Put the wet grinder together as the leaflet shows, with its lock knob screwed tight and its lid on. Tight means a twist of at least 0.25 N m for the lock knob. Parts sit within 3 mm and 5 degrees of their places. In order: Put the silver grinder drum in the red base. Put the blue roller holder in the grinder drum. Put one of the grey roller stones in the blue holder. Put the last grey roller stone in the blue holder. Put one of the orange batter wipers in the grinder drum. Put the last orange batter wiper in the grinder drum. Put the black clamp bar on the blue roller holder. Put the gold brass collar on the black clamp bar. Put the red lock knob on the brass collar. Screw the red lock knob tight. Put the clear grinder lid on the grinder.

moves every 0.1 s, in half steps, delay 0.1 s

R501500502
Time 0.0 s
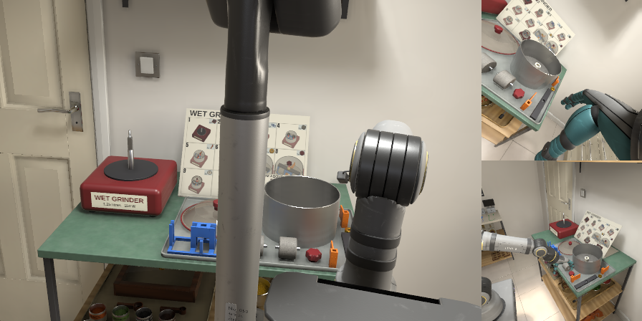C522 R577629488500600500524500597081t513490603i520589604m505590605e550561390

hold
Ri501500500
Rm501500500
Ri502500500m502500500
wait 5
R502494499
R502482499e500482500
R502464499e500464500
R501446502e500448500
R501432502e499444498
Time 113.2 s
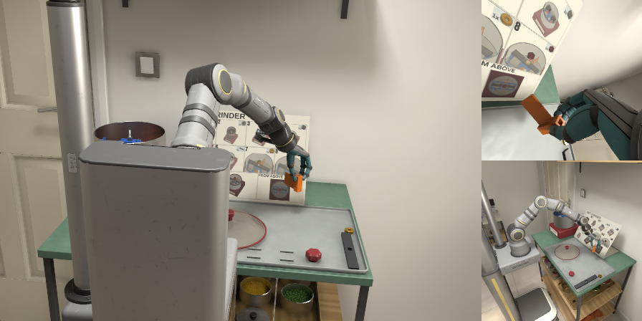C522 R548646580508599489583500556013t512527605i520553605m505553605e486565512

R413466522500450500500
R414466520500450500500
R416468519500450500500
R418468518500448500500
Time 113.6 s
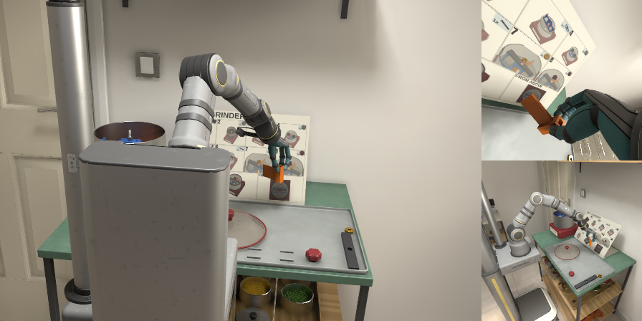C522 R535641584511599492565499576013t512527605i520553605m505553605e483558506

R418468518500448500500
R419468517501450502500
R418468515501450502500
R420468514501450502500
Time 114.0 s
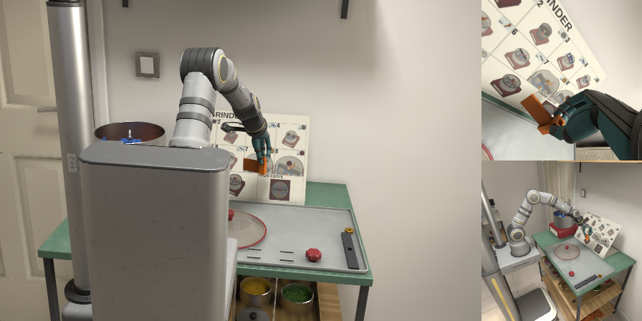C522 R521636587513599495541499591013t512527605i520553605m505553605e483553500

R420468514500450500500
R421468513498450501500
R421468513498448501500
R423468512500448500500
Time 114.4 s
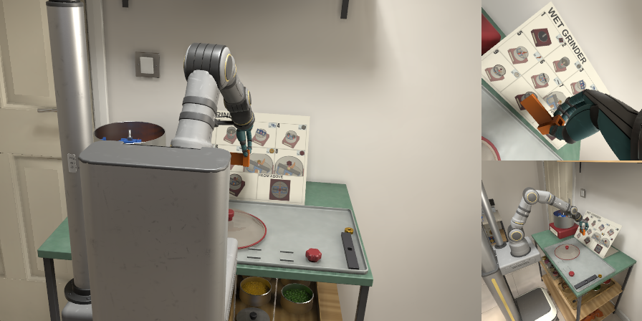C522 R509631589514599498515499599013t512527605i520553605m505553605e486551495

R421468513501448502500
R422468510501450502500
R421470509501450502500
R421470509500450500500
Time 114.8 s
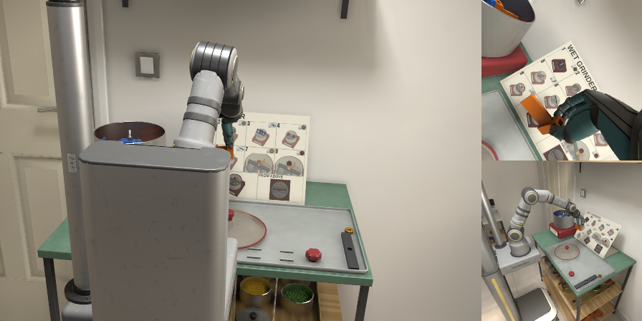C522 R496626591514599503486499599013t512527604i520553605m505553605e489550493

R421470509500450500500
R419468510498450501500
R418468508498448501500
R417468507499448503500
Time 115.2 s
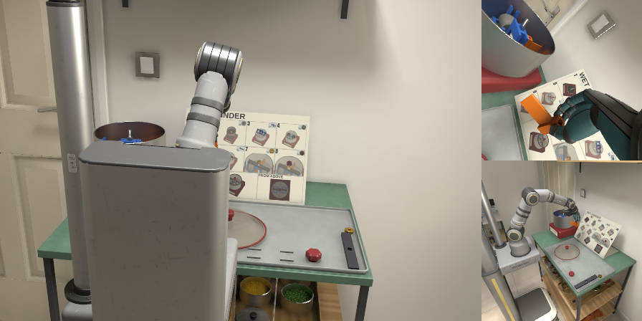C522 R483621593513599506460500592013t512527604i520553605m505553605e491550493

R417468507501448502500
R416466505501450502500
R415466503500450500500
R412466503500450500500
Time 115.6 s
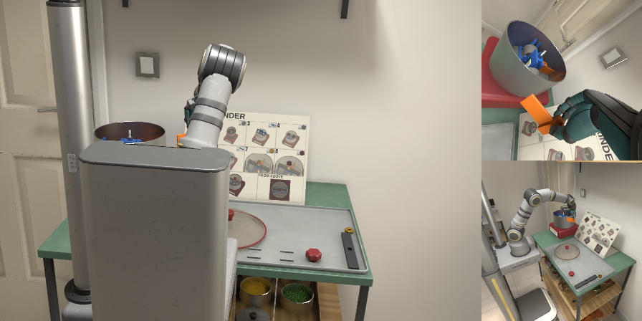C522 R470616594510599509436499577013t512527604i520553605m505553605e493552495

R409466502500450500500
R407468503501450502500
R406468502499450503500
R402470500498448501500
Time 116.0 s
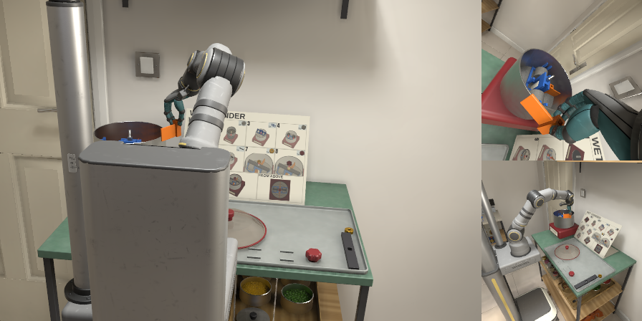C522 R455611595508599512418499557013t512527604i520553605m505553605e492555500

R397472499500448500500
R391472498500450500500
R386474497500450500500
R379484494501452502500
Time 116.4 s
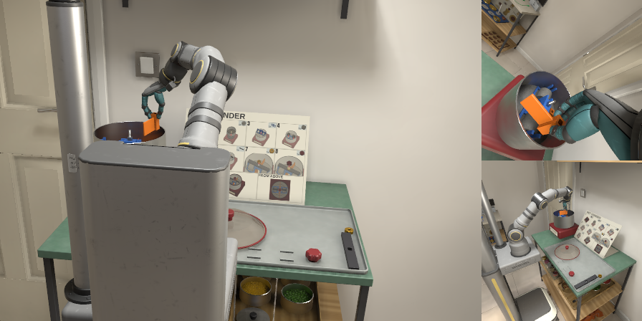C522 R438607595504599513405500531013t512527604i520553605m505553605e488561508

R381504493501454502500
R406540495500466500500
R442574497500478500500
R473590499
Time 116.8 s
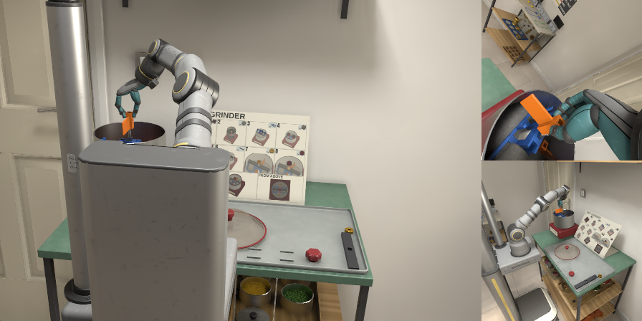C522 R421609594501599514400500508013t512527604i520553605m505553605e478570516

R492588498
R499570498
R502552499
R502532499
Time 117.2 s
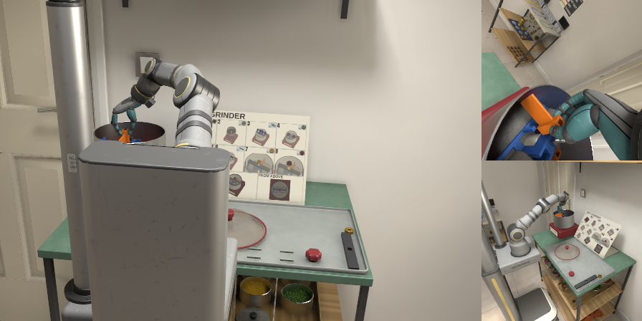C522 R418622594500599514400500505013t512527604i520553605m505553605e478573518

hold
hold
hold
hold
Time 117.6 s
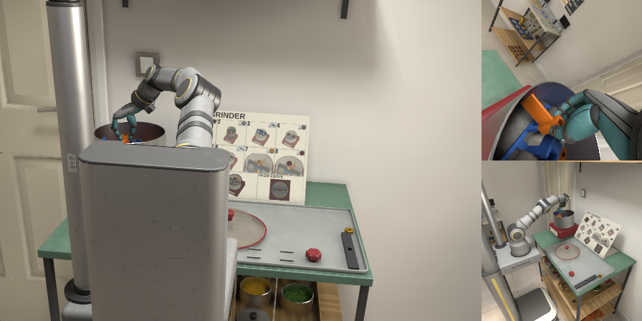C522 R418625594500599514400499505013t512527604i520553605m505553605e479574519

hold
hold
hold
R503498501
hold
hold
R502498499
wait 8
R505500497498500501500
R505502494
R505502494
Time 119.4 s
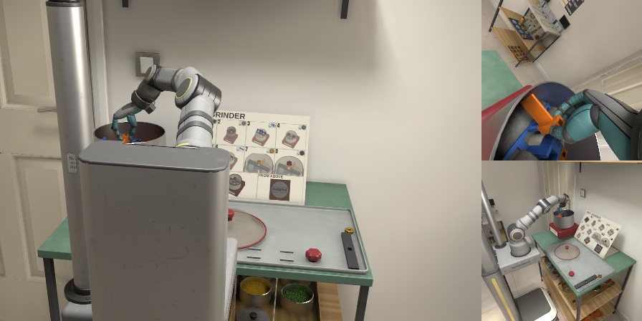C522 R419625593500599514400499505013t512527604i520553605m505553605e479573518

R505502497
R503502498
R502502499
R502506499
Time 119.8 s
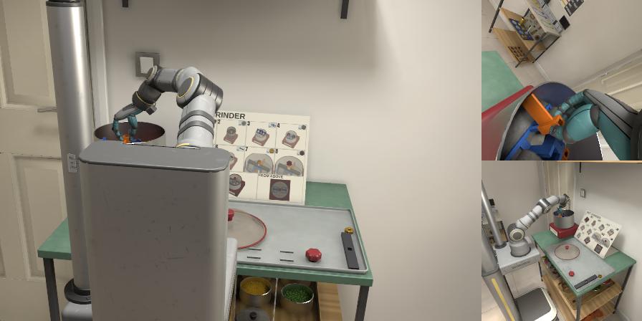C522 R419626593500599513400499505013t512527604i520553605m505553605e480573518

R500508500t501514496i498491497m500492497
R502512499
R501514502498502501500
R503514501
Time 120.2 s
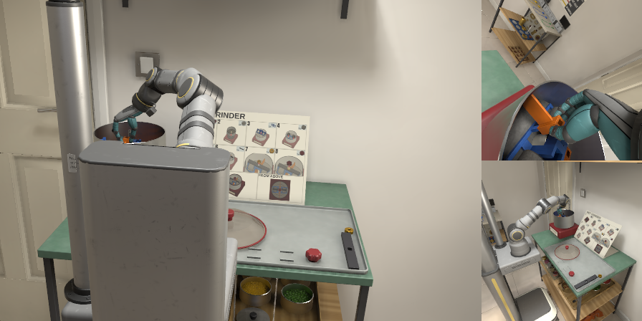C522 R419627593500599513400499505013t512527605i519552605m505552605e480573518

R501514502497502502500
R501514502
R501514502496502501500
R501514502
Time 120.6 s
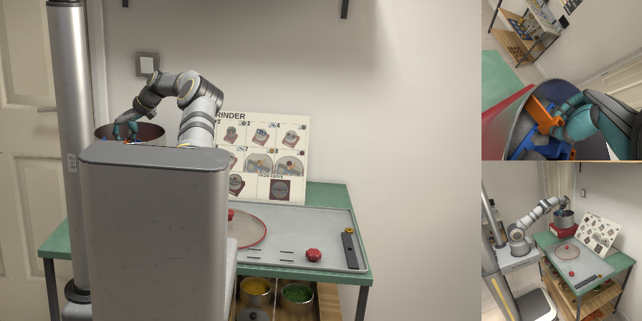C522 R419630593499599512400498506013t512527605i519552605m505552605e480574519

R503514501
R502514499
R502514499
R502514499
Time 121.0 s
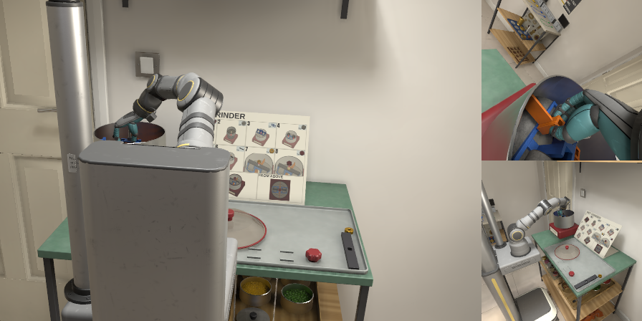C522 R419632593499599510400499507013t512527605i519552605m505552605e480576520

R503514501
R503514501
R501514502
R500512500
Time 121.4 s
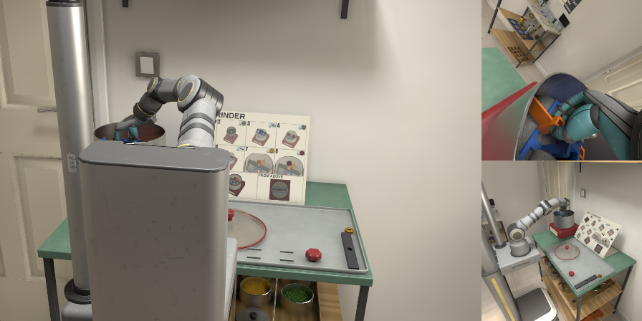C522 R419634593499599510400499507013t512527605i519552605m505552605e481576520

Rt501515495i499493498m500494497
hold
hold
R503500501t501513496
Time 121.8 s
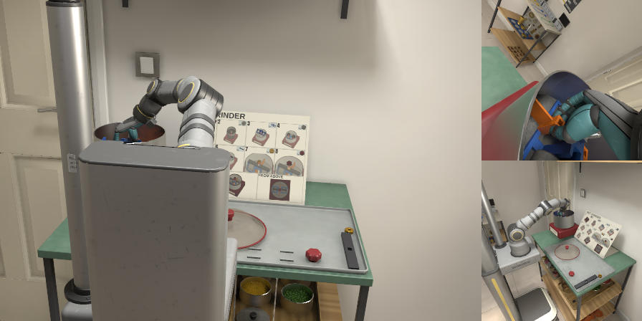C522 R419636593499599510400499507013t512527605i519553605m505553605e481577520

Rt500506498i500497499m500497499
Rt500499500i500501500m499500500
Rt500499500m500501500
Rt500498500i500502500m500502500
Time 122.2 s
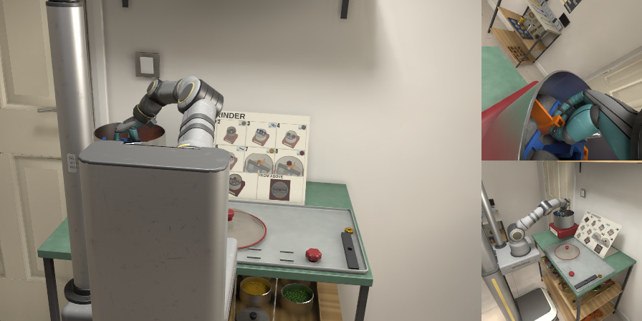C522 R419636593499599510400499507016t512525605i520554605m505554605e481577520

Rt500498500i500502500m500502500
Rt500496500i500504500m500504500
Rt500493500i500507500m500506500
Rt501494500i500505500
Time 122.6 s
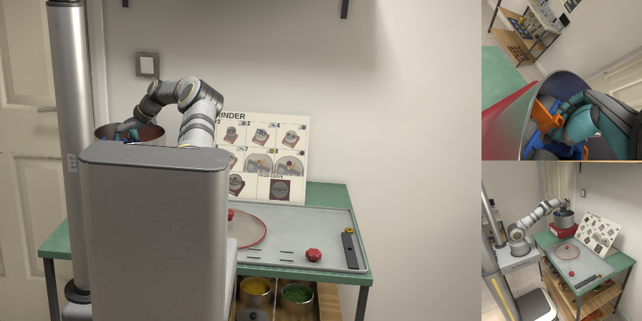C522 R419636593499599510400499507024t512521605i520558605m505558605e481577520

hold
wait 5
R502498499
R502496499
R502492499
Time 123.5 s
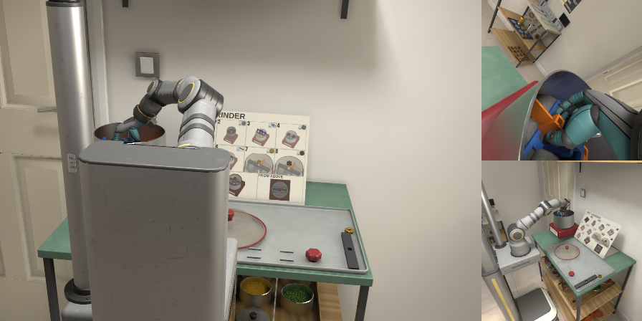C522 R419636593499599510400499507031t513518605i520561605m505561605e481577520

R502488499
R500472500
R502452499
R509438499498510501500
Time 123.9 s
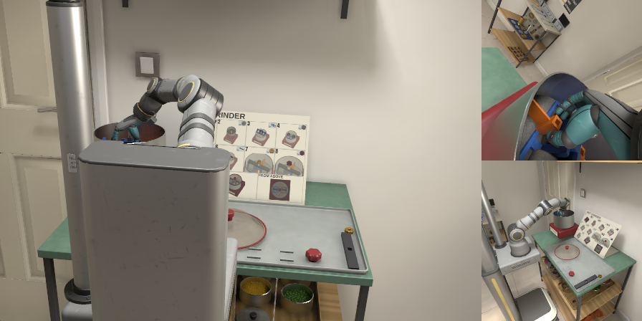C522 R419633593499599510400499507031t513518605i520561605m505561605e481576520

R519434496498522501500
R534440496498534501500e526450467
R547452494498542501500
R558462492498548501500
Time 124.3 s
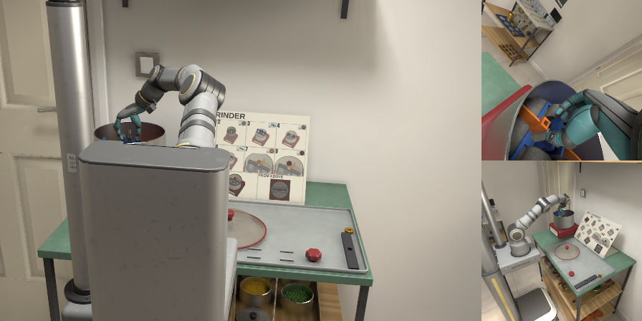C522 R422624593500600510402498519031t513518605i520561605m505561605e482571517

R564468490497550499500
R568472489497550499500
R570474488497550499500
R571480487498550501500
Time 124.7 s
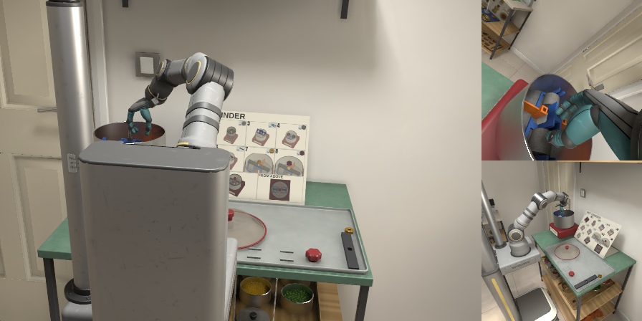C522 R432619591502600508410498544031t513518605i520561605m505561605e486561509

R574486488500550500500
R576492486498550501500
R576498486498550501500
R575504485498552501500
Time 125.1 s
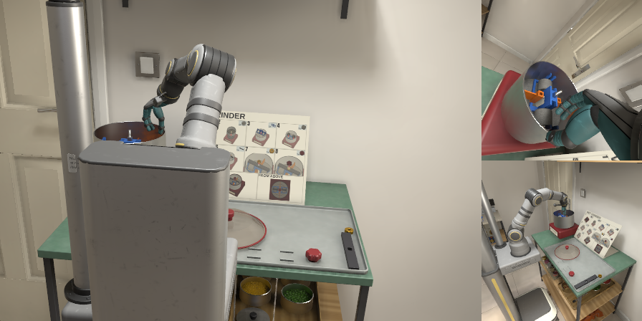C522 R443616589504600507426498567031t513518605i520561605m505561605e488554499

R575510485498552501500
R573514483498550501500
R576520484498550501500
R578524482499550498500
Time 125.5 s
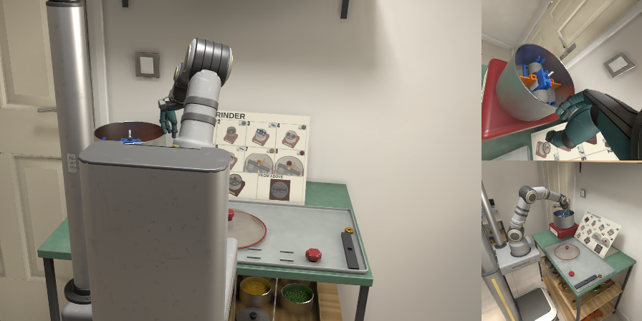C522 R455618586505600505448498585031t513518605i520561605m505561605e486549491

R580526481499550498500
R578526480498550501500
R578526480498550501500
R580526479498550501500
